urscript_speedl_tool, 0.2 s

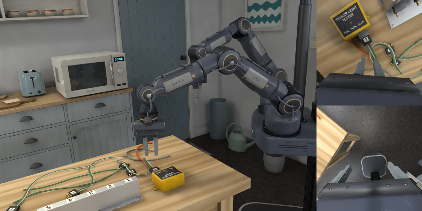R 179 356 1344, 0 100 0, 27 0 96, 110. L -55 450 946, 0 100 -6, -100 1 6, 24. Camera 522, -2 28 96, 100 7 0

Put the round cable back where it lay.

speedl(in_tool([0.000, 0.000, 0.000, 0.00, 0.00, 0.00]), a=5) # right
rq_move(0) # right
speedl(in_tool([-0.062, -0.004, -0.019, -0.06, -0.03, 1.19]), a=5) # left
rq_move(199) # left
